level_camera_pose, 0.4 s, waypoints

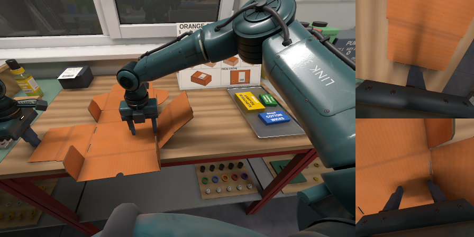R -120 395 370, 0 100 0, 99 0 14, 63. L -472 398 317, -1 100 0, 15 0 -99, 0. Base. Camera 1210, 0 68 74, 100 0 0
R470599342500600500599500514063 L382599329499600500515500401000 B500500500

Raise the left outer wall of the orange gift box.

R470601342501600500599499514064 L384595330505600500514500401000
